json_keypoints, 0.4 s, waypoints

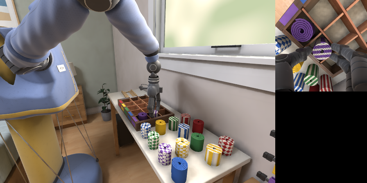R 700 -237 76, 0 0 -100, 49 87 0, 50, tips 0 -37 177, 15 35 178, -15 35 178. Base. Camera 530 -929 434, 11 94 -31, 99 -12 -3
{"arm": {"points": [700.1, -237.3, 195.6, 683.0, -267.5, 75.5, 717.1, -206.7, 75.6], "thumb": [0.0, -37.0, 176.5], "index": [15.2, 35.3, 178.3], "middle": [-15.2, 35.1, 178.3]}, "base": [0.0, 0.0, 0.000]}

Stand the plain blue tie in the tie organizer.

{"arm": {"points": [699.9, -237.5, 200.2, 681.2, -270.7, 80.1, 718.6, -203.8, 80.3], "thumb": [0.0, -40.3, 176.6], "index": [15.2, 38.5, 178.3], "middle": [-15.2, 38.4, 178.3]}}
